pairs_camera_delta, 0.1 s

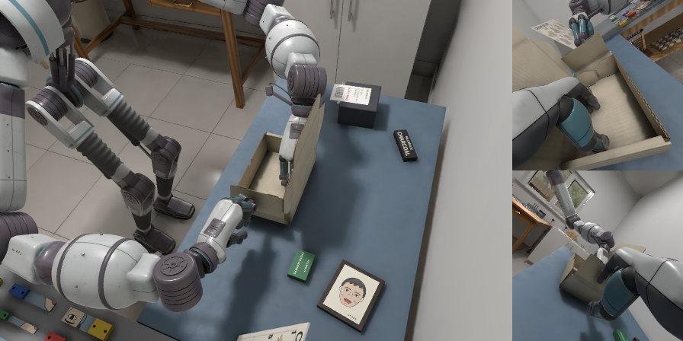R -24 120 935, 46 12 88, 32 -95 -3, 30, tips 21 23 153, 22 93 154, 9 54 93. L 100 1 1094, 8 63 77, 22 -77 60, 63, tips 21 -16 153, 30 -100 155, 6 -100 155. Base. Camera 881, -8 -63 -78

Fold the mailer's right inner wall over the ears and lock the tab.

R: position x=+18 y=-19 z=+15 rotation rx=+2.1 ry=-2.8 rz=-5.7 grip=+1 index index_x=+0 index_y=-1 index_z=+0 middle middle_x=+0 middle_y=+0 middle_z=+0 | L: position x=+2 y=+17 z=+21 rotation rx=-0.4 ry=-0.2 rz=+0.1 grip=-15 thumb thumb_x=+1 thumb_y=-11 thumb_z=+0 index index_x=-1 index_y=-1 index_z=+0 middle middle_x=+0 middle_y=-1 middle_z=+1 | base forward=+0 left=+0 turn_left=+0.0
